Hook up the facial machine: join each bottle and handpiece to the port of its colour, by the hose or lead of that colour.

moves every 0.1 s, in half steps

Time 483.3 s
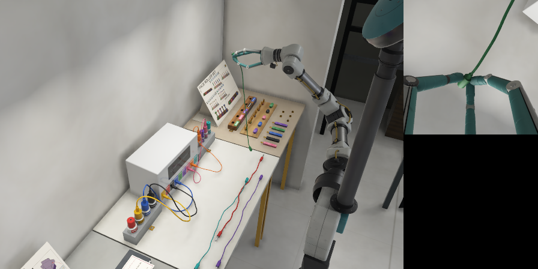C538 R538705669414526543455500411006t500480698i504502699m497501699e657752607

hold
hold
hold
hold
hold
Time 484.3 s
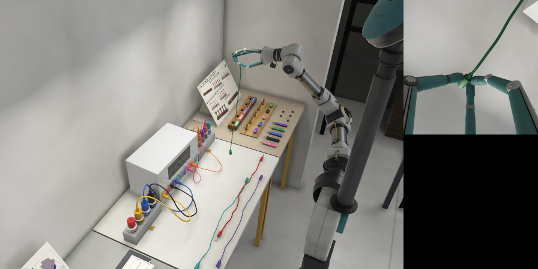C538 R538705669414526543455500411006t500480698i504502699m497501699e657752608

hold
hold
hold
hold
hold
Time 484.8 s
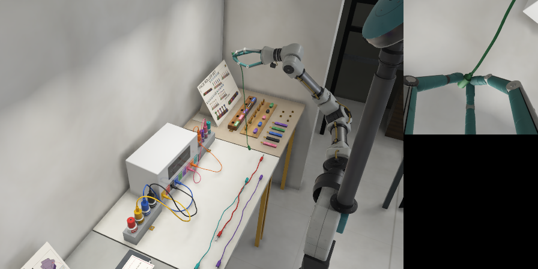C538 R538705669414526543455500411006t500480698i504502699m497501699e657752608

hold
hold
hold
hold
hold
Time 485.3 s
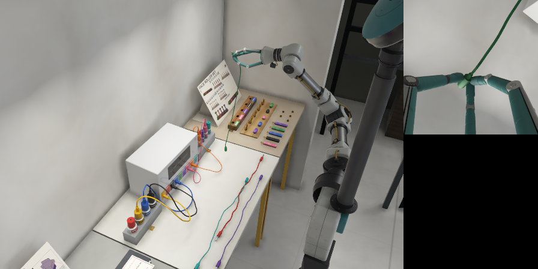C538 R538705669414526543455500411006t500480698i504502699m497501699e657752608

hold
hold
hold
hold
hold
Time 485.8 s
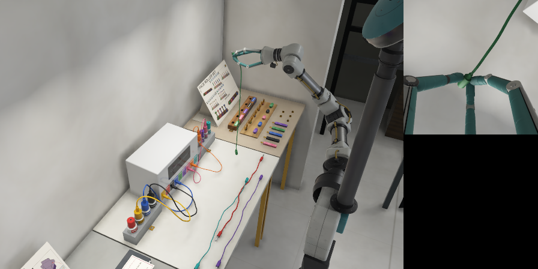C538 R538705669414526543455500411006t500480698i504502699m497501699e657752608

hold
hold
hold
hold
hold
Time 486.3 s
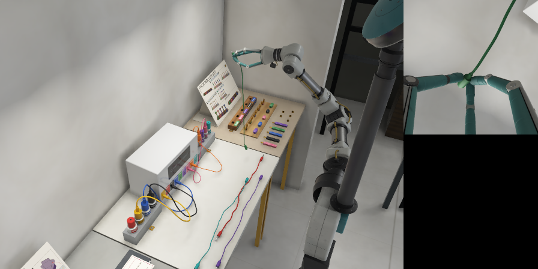C538 R538705669414526543455500411006t500480698i504502699m497501699e657752608

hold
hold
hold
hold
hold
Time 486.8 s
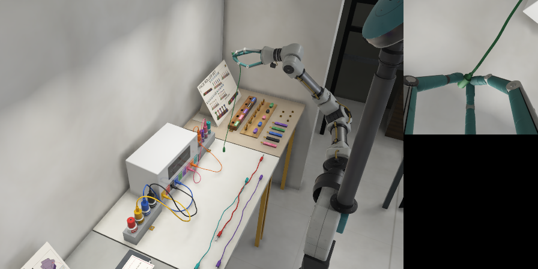C538 R538705669414526543455500411006t500480698i504502699m497501699e657752608

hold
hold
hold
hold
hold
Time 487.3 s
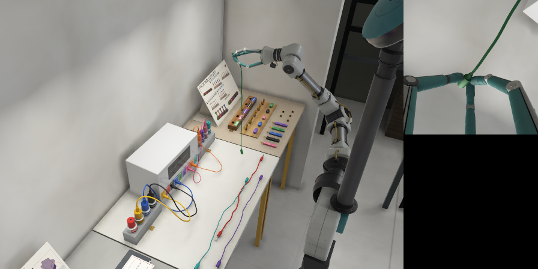C538 R538705669414526543455500411006t500480698i504502699m497501699e657752608

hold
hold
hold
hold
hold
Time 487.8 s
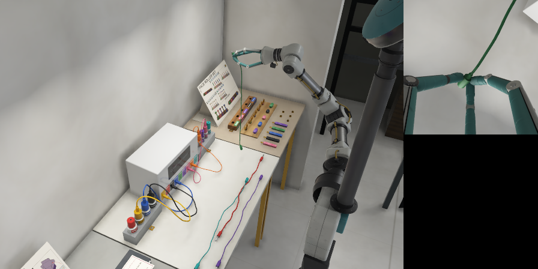C538 R538705669414526543455500411006t500480698i504502699m497501699e657752608

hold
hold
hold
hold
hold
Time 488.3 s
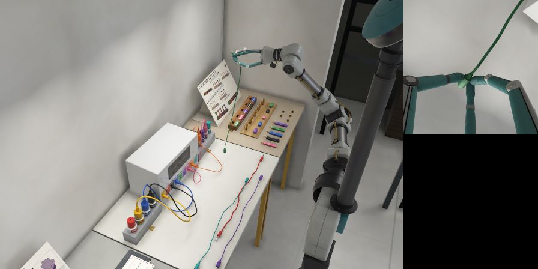C538 R538705669414526543455500411006t500480698i504502699m497501699e657752608

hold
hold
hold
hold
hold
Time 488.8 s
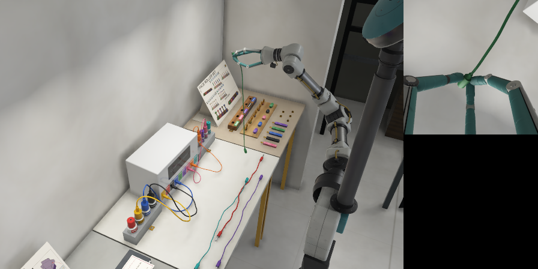C538 R538705669414526543455500411006t500480698i504502699m497501699e657752608

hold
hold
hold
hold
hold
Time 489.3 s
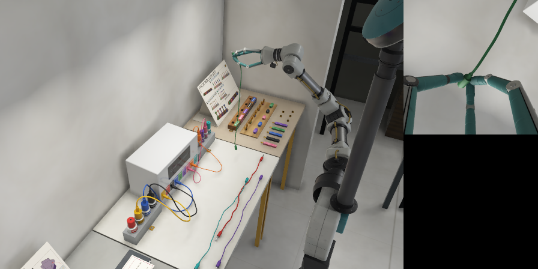C538 R538705669414526543455500411006t500480698i504502699m497501699e657752608

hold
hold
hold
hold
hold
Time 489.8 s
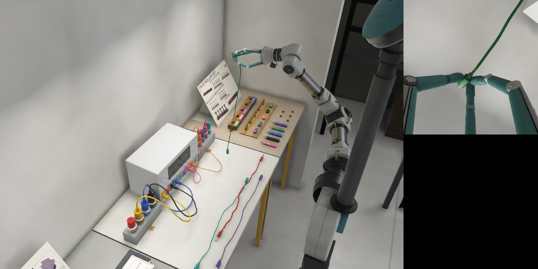C538 R538705669414526543455500411006t500480698i504502699m497501699e657752608

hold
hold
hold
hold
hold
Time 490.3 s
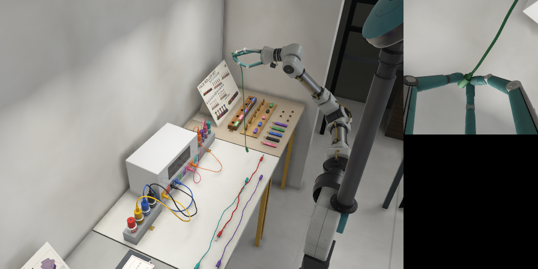C538 R538705669414526543455500411006t500480698i504502699m497501699e657752608

R498516487
R494538477
R488566464
R486582454
R480594444498500495500
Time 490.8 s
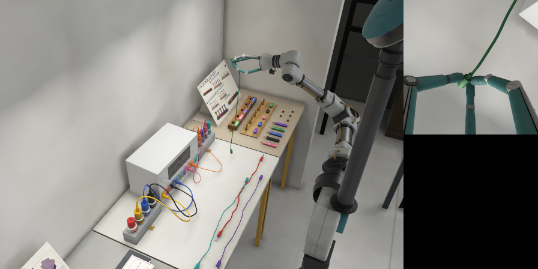C538 R537713666414525544455500411006t500480698i504502699m497501699e666750604

R475598437496498491500
R472600430493498487500
R471598428491498484500
R472596426491500484500
R472592426491500484500
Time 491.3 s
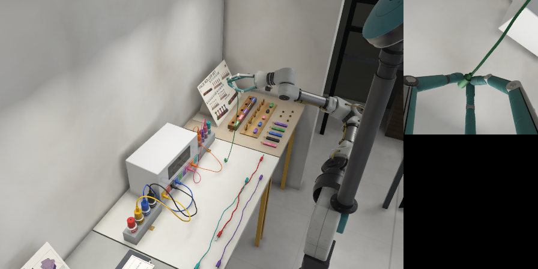C538 R531733653416534542455500411006t500480698i504502699m497501699e673746601

R469594427492500482500
R469592427492500482500
R468596428490500481500
R468594428490500481500
R469596431490500481500
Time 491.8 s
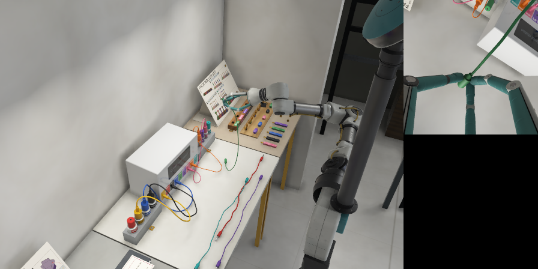C538 R526754639421547540455500411006t500480698i504502699m497501699e669751603

R468596433492500482500
R468596433491500484500
R468596433491500484500
R468596433492500482500
R468598433492500482500e453544511
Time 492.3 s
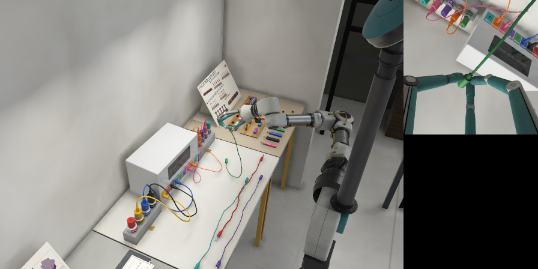C538 R520774627427558537455500411006t500480698i504502699m497501699e659760607

R468598433492500482500
R470596434492500482500
R470598434492502482500
R468598433492502482500
R467598435492502482500
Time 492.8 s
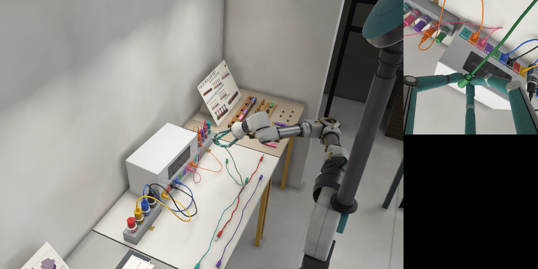C538 R514795614435569533454500411006t500480698i504502699m497501699e646771608

R465598438492500482500
R462600441491500484500
R459600446491500484500
R453602452492500482500
R448602458492500482500
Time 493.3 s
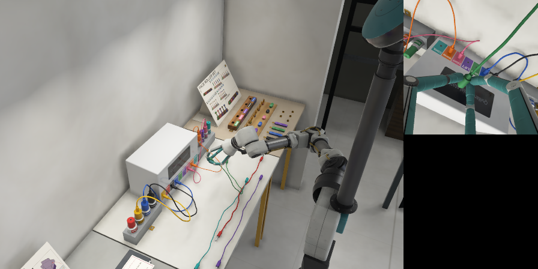C538 R507816603444578529454500411006t500480698i504502699m497501699e632783606

R445602463492500482500
R439600469491500484500
R436600479492500485500
R433598489492502485500
R431592501
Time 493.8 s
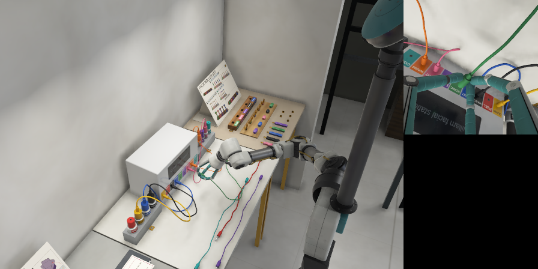C538 R495837598454585524454500411006t500480698i504502699m497501699e616793601

R433584511
R442570519
R453554520t500522493i469483483m532483482
R469532515t500520494i471484484m530484484
R485514508
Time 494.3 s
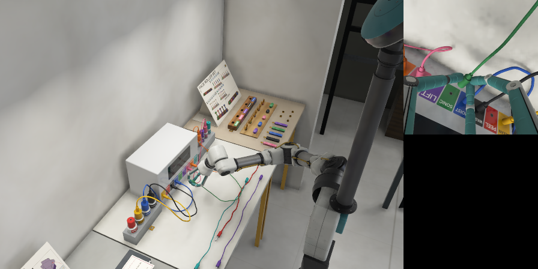C538 R484851601456587523453500412006t500480698i504502699m497501700e606798596

hold
hold
R501498498
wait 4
R501498498
hold
hold
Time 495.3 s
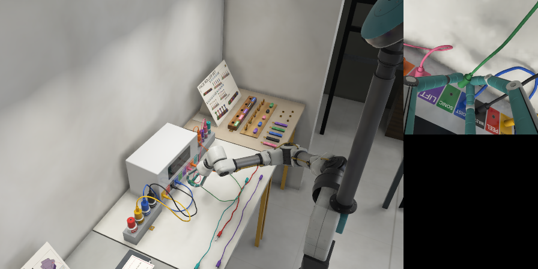C538 R483852602456587523453500412006t500480698i504502699m497501700e606798596

R484500512502496501500
R467500523501494503500
R457500529
R457500525
R468498517
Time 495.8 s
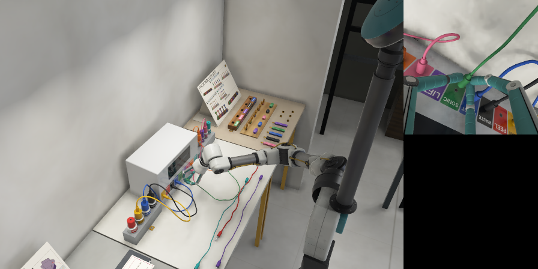C538 R477852606455586522456500410006t500480698i504502699m497501700e602798595

R475496512502500501500
R485496508
R486496506499500502500
R489496508488500509500
R490494510476500514500
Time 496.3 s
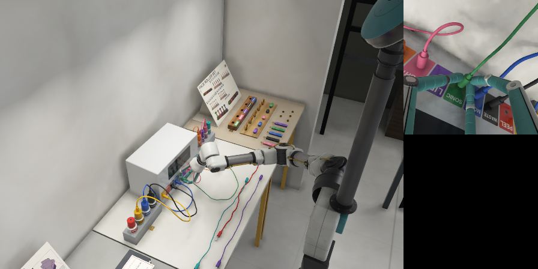C538 R474852608453586520456497410006t500480698i504502699m497501699e599797594

R492494511478500515500t500522493i469483483m531483482
R486494509486500509500t500525491i465481479m535481479
R482496504506500497500t500528490i461479476m538479476
R479496498525500486500t500529489i459478474m539478474
R478498495538498480500
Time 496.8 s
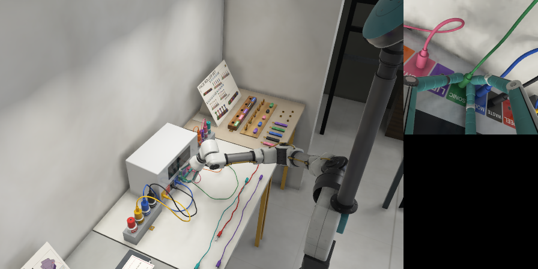C538 R472852609453586519455495411005t500480697i505501699m498501699e598797594

R480500491541500479500
R482498495531500485500
R484498500
R486496504495498504500
R492494507479498514500t500529489
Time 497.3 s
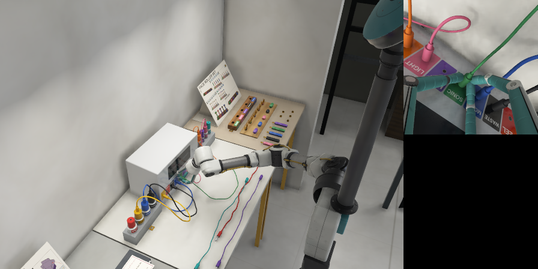C538 R472852609460586531455511411005t500480697i505501699m499501699e591797591

R499494506478498515500m538478475
R504496502
R504496497
hold
R500496496499498502500
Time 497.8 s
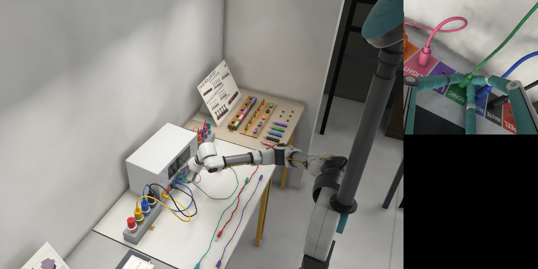C538 R472852609455586523455501411005t500481697i505502700m498502699e596797593

hold
hold
Rt500498499i490495495m508495495
Rt500488500i501501500m496502500
Rt500488500
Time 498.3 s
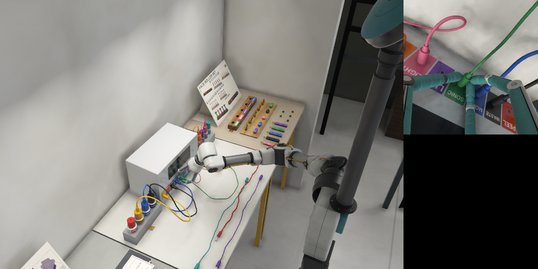C538 R472852609454586523456500410013t500473697i506502700m495502699e596797593

Rt500486501
Rt500495502
Rt500501502
Rt500504501
Rt500503500i499500499
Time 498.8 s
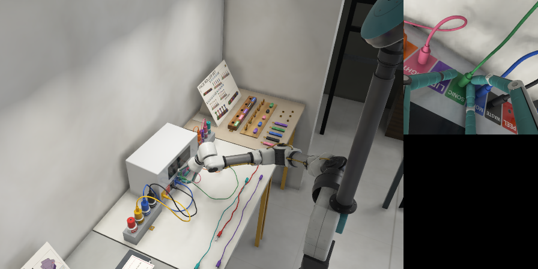C538 R472852609454586523456500410018t500468699i506504699m494503699e596797593

Rt500501500
Rt500499501
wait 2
R514476491e509486512
R526452485
R542422482500502500500
R555406482500504500500
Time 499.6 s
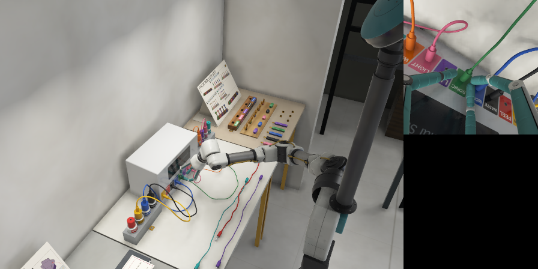C538 R476845607454586523455500411019t500467700i506504699m494503699e599795596

R567392486497506501500
R577384492497508501500m501500500
R586384505497510501500
R593392521497510501500
R598418546496512500500
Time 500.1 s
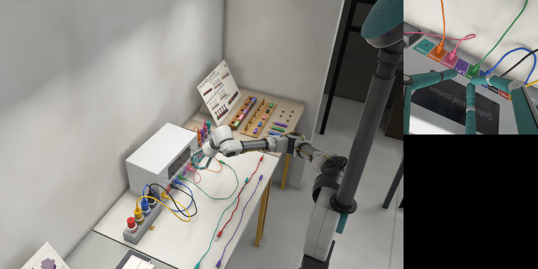C538 R491824608454586525450498413018t500467700i506504699m494503699e610787602

R600442572496512500500
R598470592496512500500
R595488606497510501500
R592500611497510501500
R590508612497510501500
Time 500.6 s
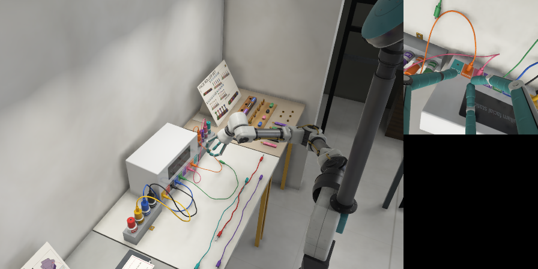C538 R511819628456586525444496418018t500467700i506504699m494503699e629780607

R586520610497512501500
R582536605497512501500
R571564593499512502500
R557592576499512502500
R541614554499512502500
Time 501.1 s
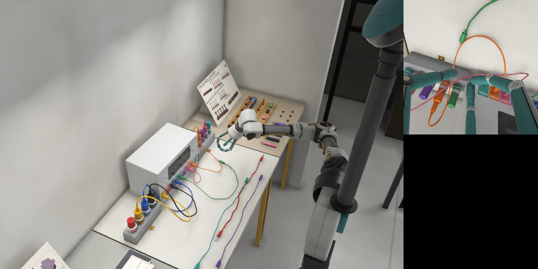C538 R525831647457586527437494422018t500467700i506504699m494503699e644776607

R529624538499512502500
R521622525499510502500
R516610517499508502500e502528492
R513590514499508502500
R509570512499506502500
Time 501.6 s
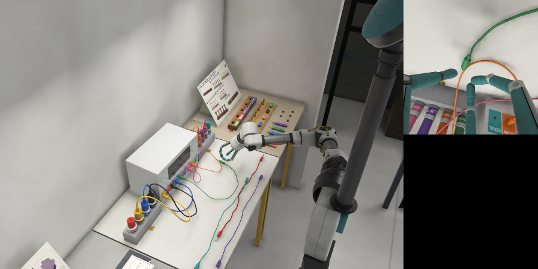C538 R528853653458586529432492427018t500467700i506504699m494503699e647781606

R508544507
hold
hold
hold
hold
R505506491500494500500
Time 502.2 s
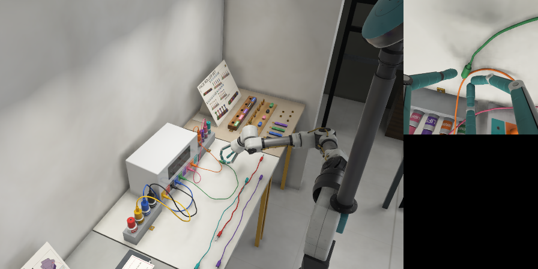C538 R529858654458586529432491427018t500467700i506504699m494503699e647783605

R510516490500490500500
R517528486500484500500
R517534486500482500500
R513534489
R507530492
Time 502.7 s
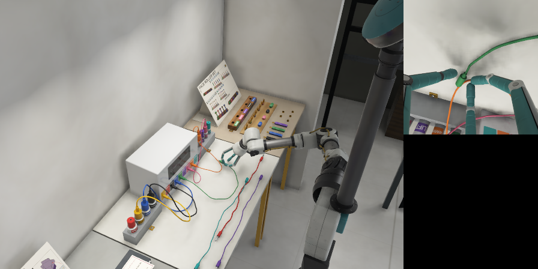C538 R531863652456586525438491422018t500467700i506504699m494503699e649782605

R496522498
R486510506
R478502511
R476498514t500499500
R475498514
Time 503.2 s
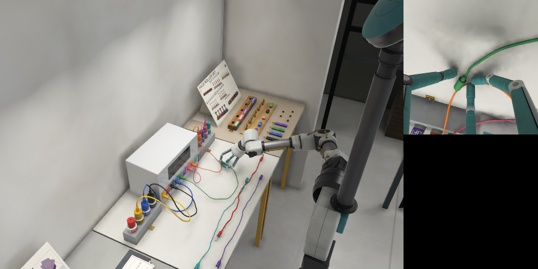C538 R529866653456586524439491421018t500467700i506504699m494503699e646785604

R474498515t500498500
R472498514
R477498513
R490500506
R504500497t500501500
